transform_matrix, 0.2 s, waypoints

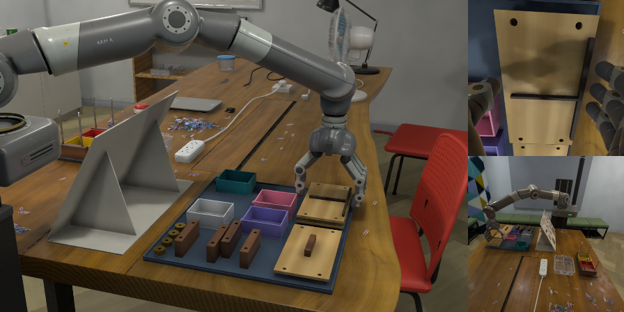R 470 -627 53, 1 0 -100, 1 -100 0, 117, tips 0 -71 176, 30 69 178, 0 69 178, -30 69 178. Base. Camera -765 -788 609, 89 30 -35, 32 -95 0
matrix: 1.000 0.009 0.006 0.470 0.009 -1.000 -0.001 -0.627 0.006 0.001 -1.000 0.053; gripper: 0.117; thumb: 0.000 -0.071 0.176; index: 0.030 0.069 0.178; middle: 0.000 0.069 0.178; ring: -0.030 0.069 0.178
base: 0.000 0.000 0.000

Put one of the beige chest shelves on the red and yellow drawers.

matrix: 1.000 0.017 -0.001 0.470 0.017 -1.000 0.002 -0.626 -0.001 -0.002 -1.000 0.047; gripper: 0.118; thumb: 0.000 -0.072 0.176
base: 0.000 0.000 -0.001
